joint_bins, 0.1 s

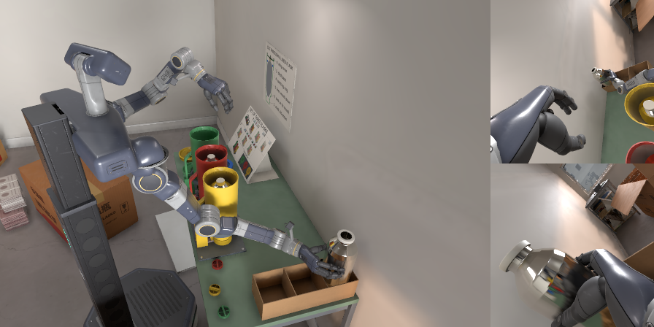R joints 25 38 13 22 54 52 40, 560 -634 791, 79 -62 0, -62 -79 0, 96, tips 15 -15 122, 21 102 125, 4 102 125, -13 102 121, -28 98 106. L joints 15 96 -47 88 85 -81 -8, 466 -71 1207, 30 -18 -94, -18 95 -24, 46, tips 15 -16 125, 24 -77 126, 7 -77 126, -10 -40 66, -21 -39 60. Torso joints 540. Base. Camera -240 -1033 1779, 54 62 -57, 76 -64 2

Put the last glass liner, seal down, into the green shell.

128 128 128 129 128 128 127 232 127 128 128 128 128 128 128 128 128 128 127 129 128 128 128 128 128 128 128 128 128 128 122 128 128 128 128 128 128 128 128 128 128 128 128 128 128 128 128 128 128 128
